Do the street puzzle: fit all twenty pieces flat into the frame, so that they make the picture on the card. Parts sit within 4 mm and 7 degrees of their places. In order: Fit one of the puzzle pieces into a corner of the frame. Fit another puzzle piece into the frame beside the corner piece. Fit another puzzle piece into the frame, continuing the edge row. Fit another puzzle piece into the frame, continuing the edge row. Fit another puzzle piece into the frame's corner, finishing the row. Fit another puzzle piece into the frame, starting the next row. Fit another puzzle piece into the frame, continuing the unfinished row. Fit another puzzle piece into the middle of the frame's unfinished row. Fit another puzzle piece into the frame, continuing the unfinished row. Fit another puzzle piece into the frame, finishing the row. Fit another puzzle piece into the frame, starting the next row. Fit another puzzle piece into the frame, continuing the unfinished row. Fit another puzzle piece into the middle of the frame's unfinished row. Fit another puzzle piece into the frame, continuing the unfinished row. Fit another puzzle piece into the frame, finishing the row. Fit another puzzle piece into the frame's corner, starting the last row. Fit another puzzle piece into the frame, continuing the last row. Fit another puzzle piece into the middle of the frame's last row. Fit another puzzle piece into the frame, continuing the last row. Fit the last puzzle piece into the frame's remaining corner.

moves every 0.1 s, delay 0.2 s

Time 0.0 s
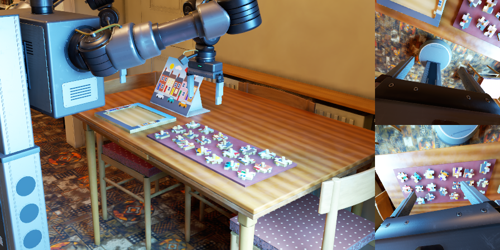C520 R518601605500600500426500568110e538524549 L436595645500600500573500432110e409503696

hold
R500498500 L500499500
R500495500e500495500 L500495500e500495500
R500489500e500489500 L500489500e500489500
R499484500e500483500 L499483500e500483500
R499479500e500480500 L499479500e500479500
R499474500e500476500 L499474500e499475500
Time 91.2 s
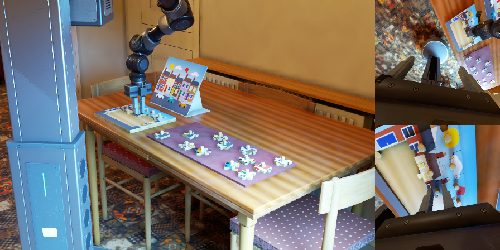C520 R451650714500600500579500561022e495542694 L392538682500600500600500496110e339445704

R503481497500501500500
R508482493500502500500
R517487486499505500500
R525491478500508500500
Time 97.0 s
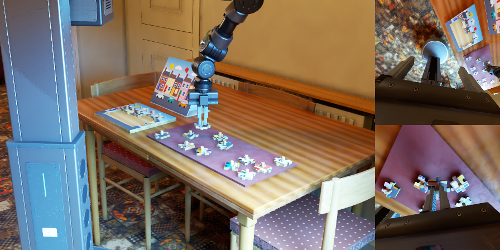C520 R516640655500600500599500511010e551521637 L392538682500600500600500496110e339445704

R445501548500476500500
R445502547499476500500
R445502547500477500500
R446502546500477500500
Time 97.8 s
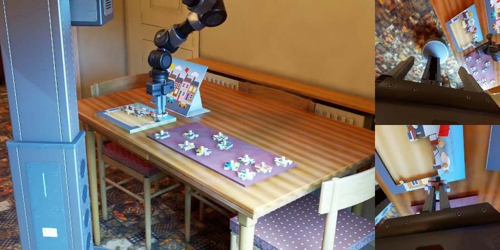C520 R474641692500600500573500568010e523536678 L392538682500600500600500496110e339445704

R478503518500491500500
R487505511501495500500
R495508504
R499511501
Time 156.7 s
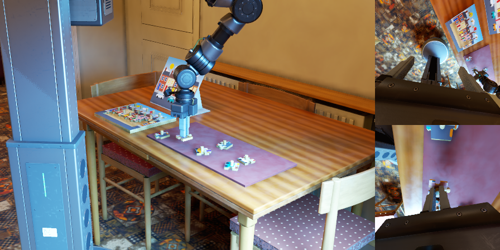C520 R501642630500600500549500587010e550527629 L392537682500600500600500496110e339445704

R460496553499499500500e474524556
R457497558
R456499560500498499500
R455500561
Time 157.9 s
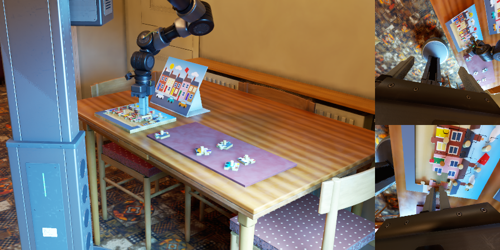C520 R459642688500600500545500589010e514544680 L392538682500600500600500496110e339445704

R499511501
R500510500
R500507500
hold
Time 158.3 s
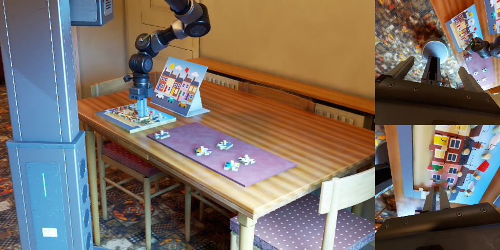C520 R457645690500600500545500589010e511546681 L392538682500600500600500496110e339445704

hold
hold
R500500500500499500500
R500501500500496500500
R500502499500492500500
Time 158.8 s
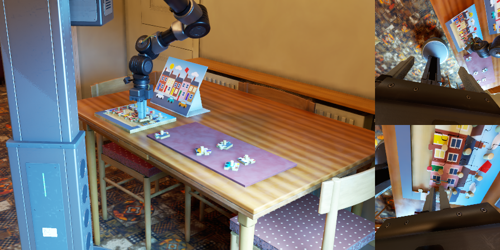C520 R457647690500600500545500589010e511547681 L392538682500600500600500496110e339445704

R500503499
R500504499500497500500
R500505500
R500506500
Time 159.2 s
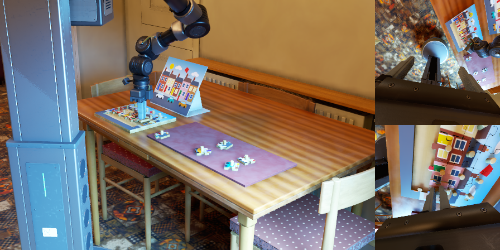C520 R457647690500600500538500593010e511547681 L392538682500600500600500496110e339445704

R500506500
R500507500
R500500500
hold
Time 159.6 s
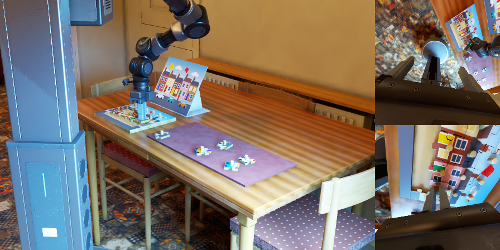C520 R457648689500600501538499593010e511548680 L392537682500600500600500496110e339445704

hold
hold
hold
hold
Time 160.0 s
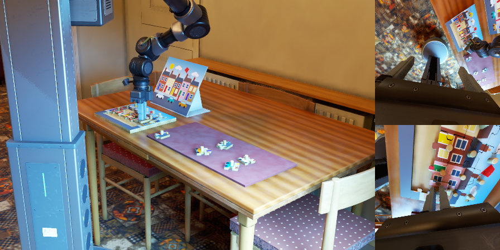C520 R457648690500600500538500593010e511548681 L392538682500600500600500496110e339446704

hold
R500499500
R500498500
R500497500
R501498500
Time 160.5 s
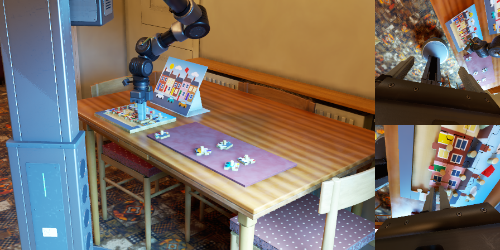C520 R457648689500600500538500593010e510548681 L392538682500600500600500496110e339445704

R501500500
R501503500
R500505500
R500506500
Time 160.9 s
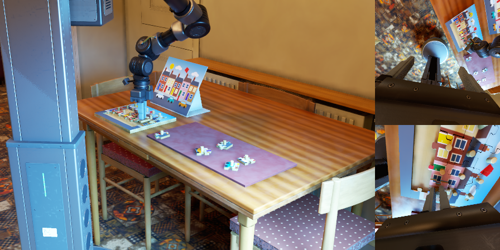C520 R457648690500600500538500593010e511547681 L392538682500600500600500496110e339445704

R500505500
R500504499
R500503499
R500502500
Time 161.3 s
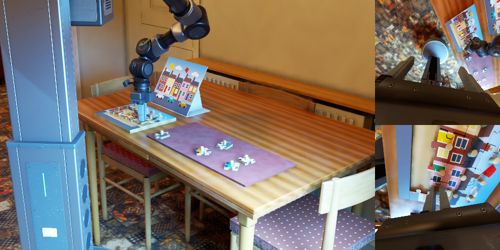C520 R457650690500600500538500593010e510548680 L392538682500600500600500496110e339445704

hold
hold
R500501500500500500512
hold
hold
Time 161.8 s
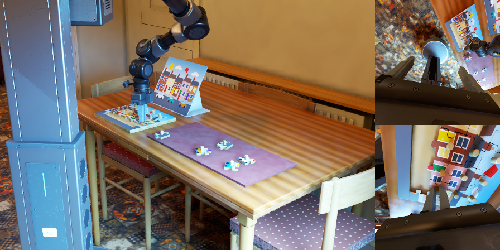C520 R457650689500600500538500593010e510549680 L392538682500600500600500496110e339445704

hold
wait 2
R500496501
R500488501
R502480499
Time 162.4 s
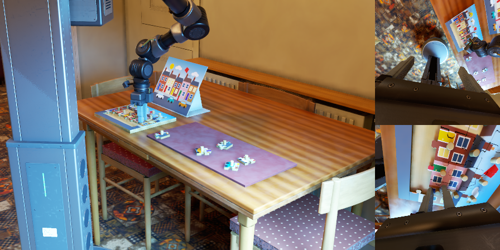C520 R457650689500600500538500593022e510549680 L392538682500600500600500496110e339445704

R507479496
R516483492
R528489487500501500500
R541494481500502500500
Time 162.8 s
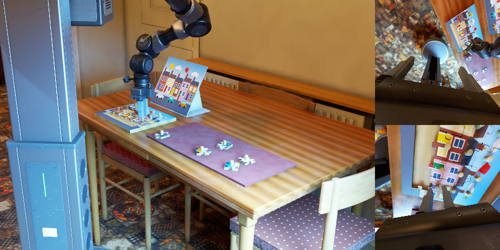C520 R458644689500600500538500593022e513546681 L392538682500600500600500496110e339445704

R553496474500503500500
R560497469500503500500
R564497465500503500500
R565497462500503500500
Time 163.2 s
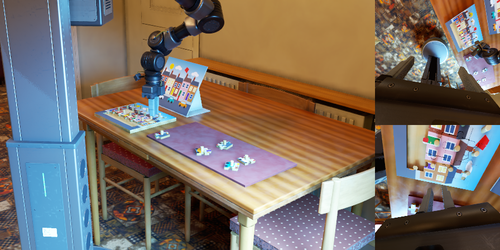C520 R473641682500600500540500592022e526540672 L392538682500600500600500496110e339445704

R563498460500503500500
R561498458500503500500
R559499456500503500500
R556499453500503500500
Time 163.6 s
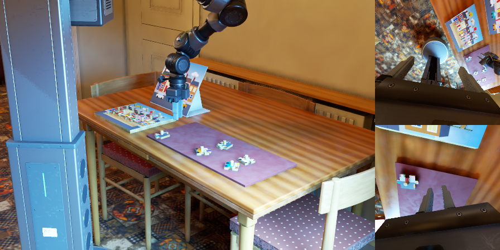C520 R497640668500600500543500590022e544531651 L392538682500600500600500496110e339445704

R554500449500503500500
R551500446500503500500
R548500444500503500500
R545501441500503500500
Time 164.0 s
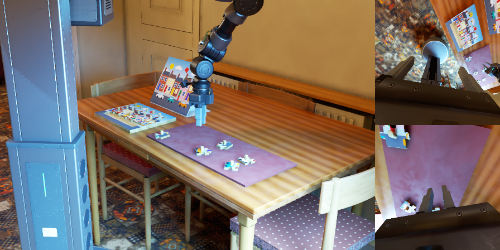C520 R519640649500600500547500588022e553519632 L392538682500600500600500496110e339445704

R543501440501503500500
R541502438500503500500
R538502438500503500500
R533502443500503500500
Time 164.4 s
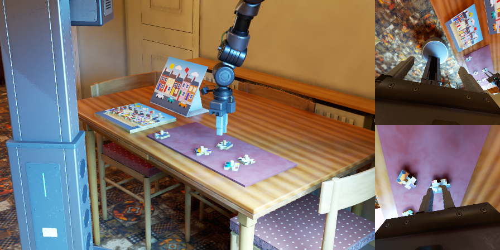C520 R537640627500600500551500586022e556510620 L392538682500600500600500496110e339445704

R528502450500503500500
R521502462
R514503474
R508507485
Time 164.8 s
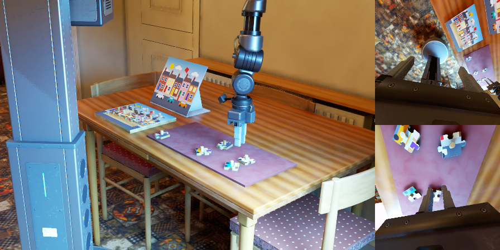C520 R550641604500600500554500584022e556509615 L392538682500600500600500496110e339445704

R502515494e496520507
R500519498e495523508
R500519502e495521506
R500514499
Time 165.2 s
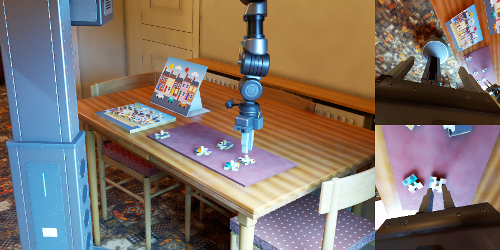C520 R554644597500600499555500584022e555514615 L392537682500600500600500496110e339445704

R500507500
hold
hold
hold
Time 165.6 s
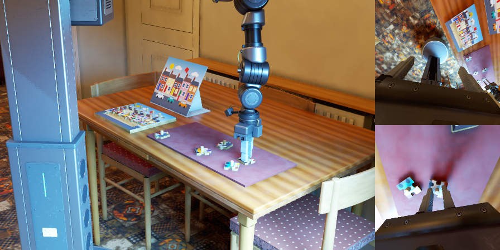C520 R554650597500600500555500584022e553520617 L393538682500600500600500496110e339445704

R500500500500501500478
hold
hold
hold
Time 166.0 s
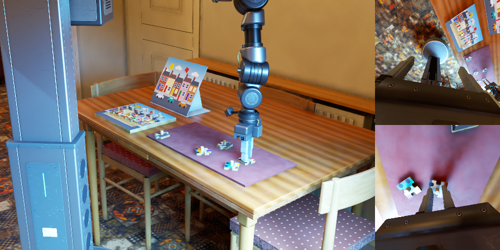C520 R554650597500600500555500584018e553520617 L392538682500600500600500496110e339445704

R499499500
R500492500
R499484501
R495481502
